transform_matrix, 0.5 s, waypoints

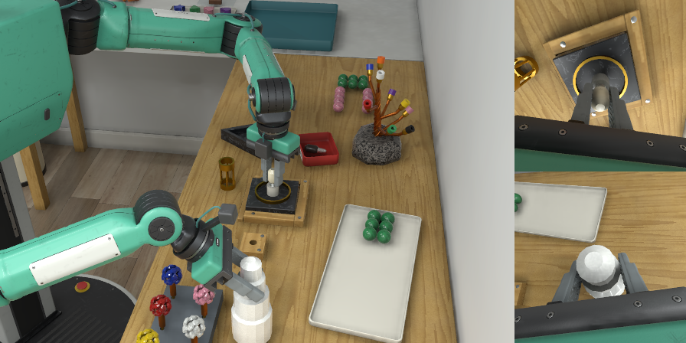R 778 -30 136, 56 43 -71, 61 -79 0, 48. L 587 306 74, 0 0 -100, 100 -3 0, 21. Camera 1240 -658 924, -48 66 -58, 82 58 -1
right matrix: 0.559 0.607 0.565 0.778 0.431 -0.795 0.428 -0.030 0.708 0.004 -0.706 0.136; gripper: 0.048
left matrix: 0.029 1.000 -0.002 0.587 1.000 -0.029 -0.002 0.306 -0.002 -0.002 -1.000 0.074; gripper: 0.021

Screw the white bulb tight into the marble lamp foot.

right matrix: 0.558 0.607 0.566 0.777 0.430 -0.795 0.429 -0.030 0.710 0.004 -0.704 0.139; gripper: 0.037
left matrix: 0.739 0.674 -0.004 0.587 0.674 -0.739 -0.003 0.306 -0.005 0.000 -1.000 0.073; gripper: 0.011
